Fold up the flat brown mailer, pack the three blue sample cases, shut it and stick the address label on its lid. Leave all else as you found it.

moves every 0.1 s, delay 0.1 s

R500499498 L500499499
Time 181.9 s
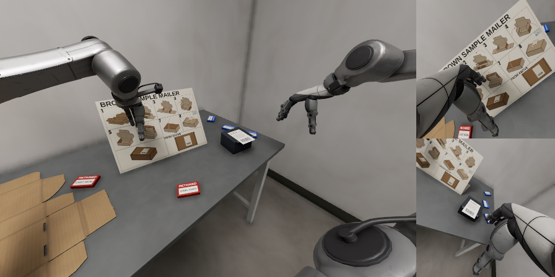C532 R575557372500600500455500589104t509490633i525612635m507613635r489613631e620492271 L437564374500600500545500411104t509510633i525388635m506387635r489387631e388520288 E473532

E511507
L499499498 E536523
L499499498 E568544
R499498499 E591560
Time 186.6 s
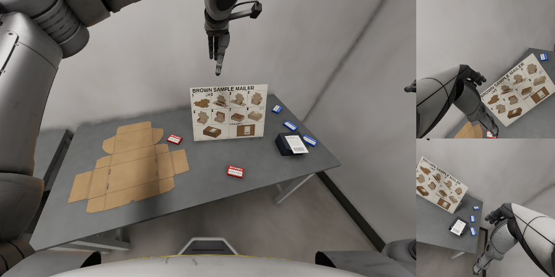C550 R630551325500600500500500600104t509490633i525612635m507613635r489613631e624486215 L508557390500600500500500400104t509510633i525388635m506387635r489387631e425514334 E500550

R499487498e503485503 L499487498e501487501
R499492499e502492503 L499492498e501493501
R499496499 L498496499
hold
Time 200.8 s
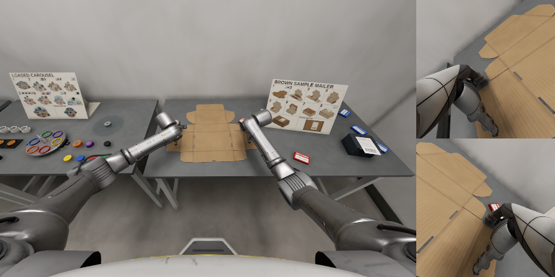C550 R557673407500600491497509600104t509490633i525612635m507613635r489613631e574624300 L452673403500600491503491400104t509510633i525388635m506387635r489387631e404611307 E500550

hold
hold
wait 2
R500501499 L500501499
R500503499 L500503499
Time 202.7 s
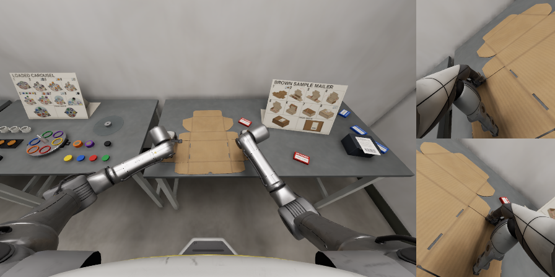C550 R549674384501600492498508600104t509490633i525613635m506613635r489613631e574637280 L448674382500600492503492400104t509510633i525387635m507387636r489387631e391617291 E500550

R499500455m500498501 L499500458m500502500
R499500458499501501500 L499500461498501500500
R500501462 L500500466
R499501468 L500500471499501500500e491500484
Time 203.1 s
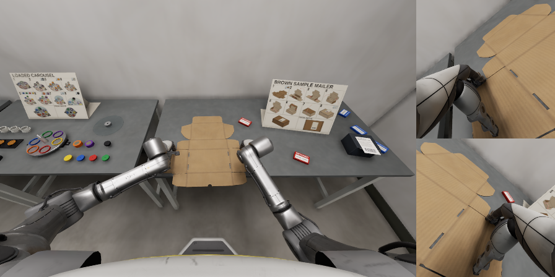C550 R548674367500600493499507600104t509490633i525613635m506614635r489613631e575642264 L447674365500600492502492400104t509510633i525387635m507387635r489387631e385619280 E500550

R500501473 L500500475m500501500e492500487
R500501480498500500500m501497500 L500500481
hold
hold
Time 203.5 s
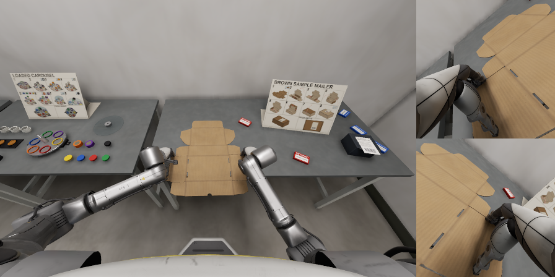C550 R548674356500600492499508600104t509490633i525613635m506614635r489613631e576644255 L447674355500600492501492400104t509510633i525387635m507387635r489387631e381620274 E500550

R500501499499500500500
hold
hold
R490487496t501505501i500497501r500497500e499499506 L500483506500500495500t501495501i500503501m500504500r500504500
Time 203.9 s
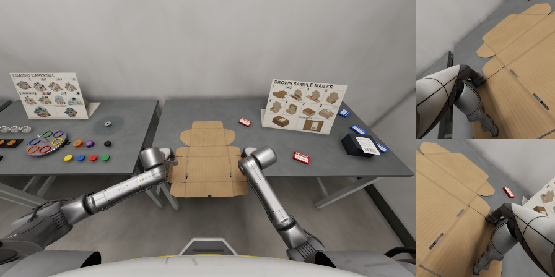C550 R548674356500600492499508600104t509490633i525612635m507613635r489613631e576644254 L447674355500600492501492400104t509510633i525388635m506388635r489387631e381620274 E500550

R479475494500500500500t501509501i500493501m500498501r500493500e504497511 L499468514500500489500t501491501i500507501m500501500r500507500
R464479491502499500500t502511500i500490500r500490500e498498509 L497470525500500482500t502489500i500509500m500499500r500509500
R453493488503499500500t501503500i500492500m500501500r500495500e496500506 L496485531501501477500t502490500i500510499r500510500
R447501487503499500500t500503500i500498500r500495500e489501504 L495493536501500474500t502491500i500509499r500510500
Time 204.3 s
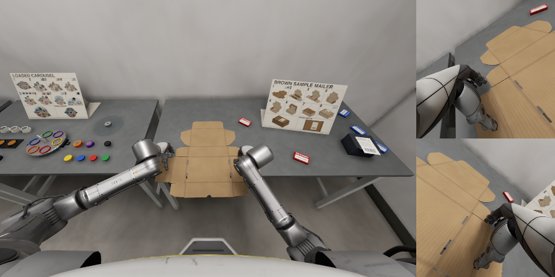C550 R540668354500600493499507600092t510499634i525604636m507611636r489606631e576643256 L447666360514599492500492400092t510501634i525396636m506389635r489394631e377616275 E500550

R447503487504499501500t500501500i500501500r500498500e492500508 L496494536501500473500t502491500i500509500r500510500
R451506488503499501500t500510500i500496500m500498500r500499500e493500508 L496494537502499473500t502490500i500510500r500510500
R460511489503500501500t500500499i500501500m500499500r500499500e497499510 L497496536502499473500t501496500i500506500r500505500
R476517493t500499500i500499500m500496500e500499505 L497496536502499473500t501497500i500505500r500505500
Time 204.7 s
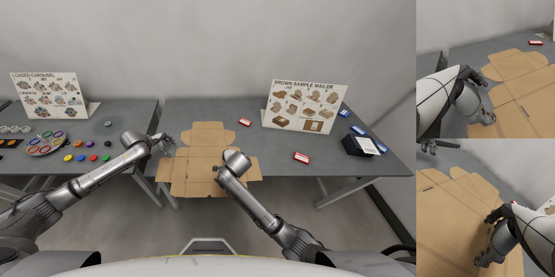C550 R519669349501600498498502600087t511504634i525601636m507611635r489602631e573644259 L447663375549587492496493400074t512489634i525408635m506388635r489408631e375612278 E500550

R491520497502500501500m500493500 L497497536502499473500t500501500i500501500r500496500
R500513497507499501500t500499500m500491500 L496497537501498474500t500492500i500505500m500503501e514493529
R502503495514500501500t500510500i500497500m500499500 L496496538501498474500t500501500i500501500m500501500r500502500e530508528
R502501493518500501500t501519500i500492500m500499500 L498496537502499474500t500498500i500501500m500504500
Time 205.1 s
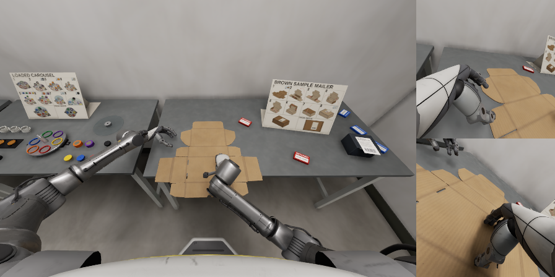C550 R513675348500600504498496600085t511501634i525600636m507605635r489601631e573644258 L447661390578563494495496400068t513485634i525413635m506389636r489407631e377608287 E500550

R502501493519500501500t501519500i500492500m500498500 L500496534502499475500m500507499r500505500
R502501495519500500500t500512500i500496500 L502498521501499484500t500499500m500510500r500503500
R502502495519500500500t499504500i500501500m500496500 Lm500510500
R502502495520500500500t499500500i500503500e508500477 L500500500500500500500m500510500
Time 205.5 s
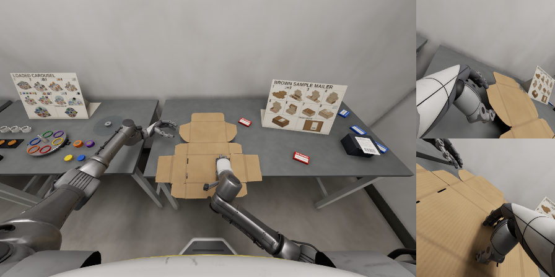C550 R512674346500596528498472596072t512510634i525592636m507603635r489601631e576645247 L447659404594534495495500400062t513484634i525414635m506397635r489412631e395614298 E500550

R501502495519499501500t499499500i500504500m500499500 L503500498500500500500m500510500
R501503497513499501500t499497500i500504500 L515502500500502498500m500511500
Rt499497500m500501500 L529504501500504496500t501490499i500507500m500501500
Rt499496500i500502500 L537504501500504496500t500501500i500501500m500501500
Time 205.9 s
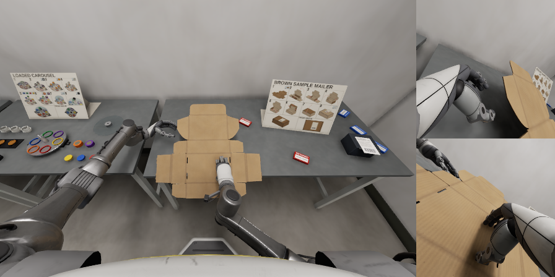C550 R513673345499587549498451587073t512509634i525596636m507601635r489601631e579644240 L449659404594533495494500400055t513484634i525414635m506411635r489413631e397614300 E500550

Rt499495500 L538502501500503498500t500502500i500499500m500503500
L537501501500502500500t499505500m500504500
R502504502500501500500i500501499m500502500 L535497500500503500500e512499508
R502504503495501500500t499495500 L529484497500507502500e502492510
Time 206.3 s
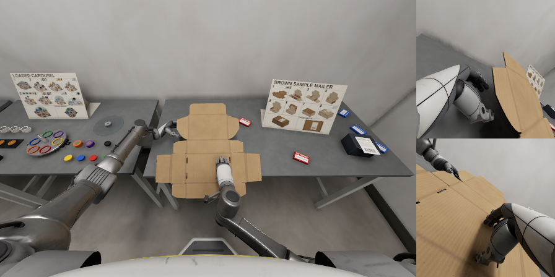C550 R512672345498587549498451587075t512508634i525598636m507600635r489601631e579644239 L464661404595529490489500401053t513483634i525415635m506414635r489413631e405616303 E500550

R502505505490500499500i500501500 L520469494500512503500e493485512
R502506506487500499500 L514465487501516503500
R502507506486500499500t499495500 L512468480501518503500
R502508505485500500500 L511472472501518503500
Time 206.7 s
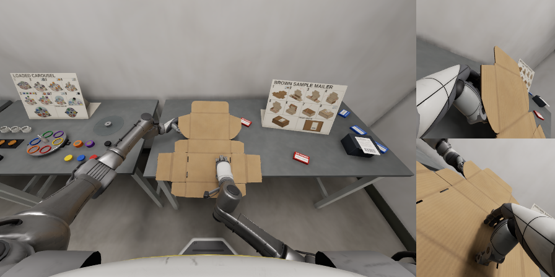C550 R512673346499592539498461592077t511507634i525599635m505602634r489601631e577645243 L473652401592532476475500403053t513484634i525415635m506414635r489413631e404612307 E500550

R501508505484500500500 L510476465501517503500
R501509504484500499500 L508483460501514504500
R501510504484500499500 L506488457501511504500t500501501
R502510504484500499500 L504494454501506503500e471502476
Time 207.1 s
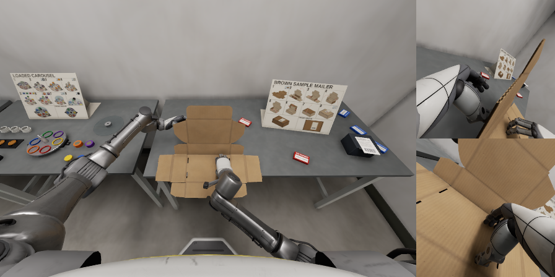C550 R512674347499598520498480598078t511505634i525598636m506601634r489601631e574645250 L477642387582537457453501412051t513482634i525415635m506414635r489413631e397609305 E500550

R502510503485500500500 L502498456501502502500t499503501
R502509501490500500500 L501501471
L501500492t499504500
L501500517499498499500
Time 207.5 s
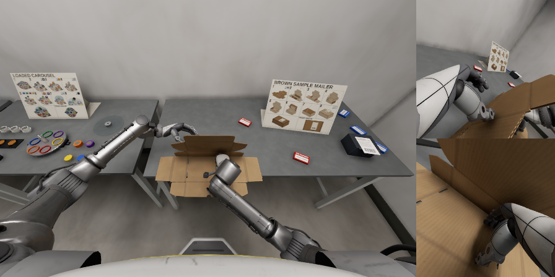C550 R512675348499600501497499600079t511505634i525598636m506601635r489601631e571644258 L477641371578541453449500414051t513482635i525415635m506414635r489413631e386610295 E500550

L499501535499496498500
L497504544499493498500t500503499
L497507544499491498500
L496513539499489498500
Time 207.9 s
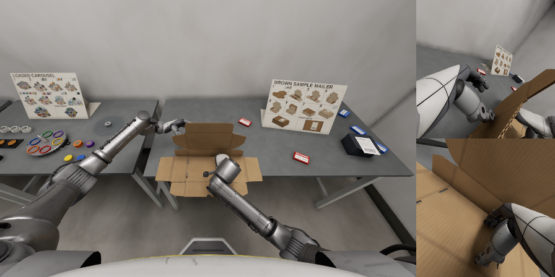C550 R512675348500600500498500600079t511505634i525598636m506601635r489601631e571644259 L477642383582538457453500412054t513484634i525415635m506414635r489413631e393610301 E500550

L494518534500486498500t500501500
L493522531500484499500
L493522527500485499500
L497514517500490499500t500499500
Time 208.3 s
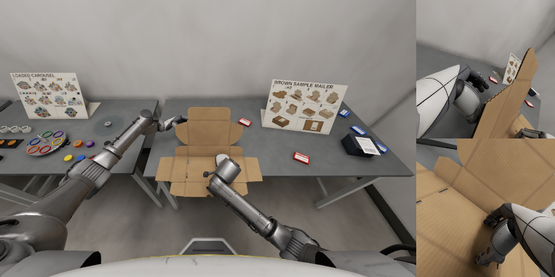C550 R512675348500600500498500600079t511505634i525598636m506601635r489601631e571644258 L474649398589535471469500405055t513486634i525415635m506414635r489413631e402612306 E500550

L500506507500495500500
L500501501
Lt500499500
hold
